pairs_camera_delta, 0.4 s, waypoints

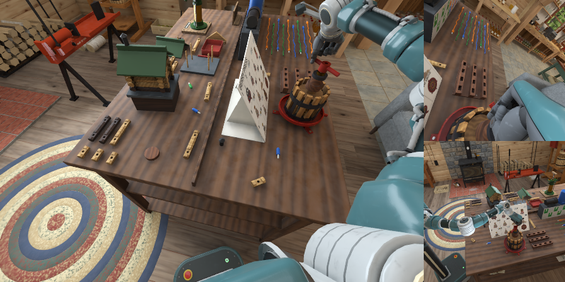R 381 -301 662, 0 59 81, 63 -63 46, 0, tips 21 44 80, 18 46 124, 6 43 75, -10 40 66, -23 38 60. Base. Camera 631, 0 -58 -82

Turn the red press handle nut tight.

position x=+71 y=+15 z=-10 rotation rx=+0.4 ry=+0.1 rz=+0.0 thumb thumb_x=+0 thumb_y=+0 thumb_z=+1 index index_x=-1 index_y=+3 index_z=+1 middle middle_x=+0 middle_y=+0 middle_z=+0 ring ring_x=+0 ring_y=+0 ring_z=+1 little little_x=+0 little_y=+0 little_z=+0 | base forward=+0 left=+0 turn_left=+0.0
